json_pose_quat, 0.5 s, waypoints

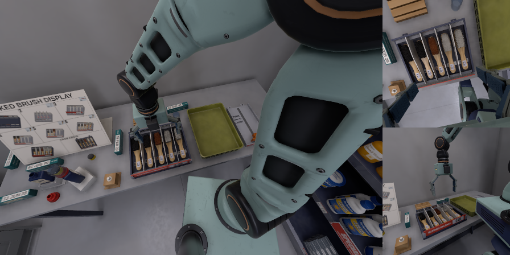R 244 299 195, 0 0 -100, 37 -93 0, 138. Base. Camera -12 143 695, 53 6 -85, 11 -99 0
{"arm": {"position": [0.244, 0.299, 0.195], "rotation": [0.001, 0.982, 0.189, -0.002], "gripper": 0.138}, "base": [0.000, 0.000, 0.000]}

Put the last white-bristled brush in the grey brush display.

{"done": true}
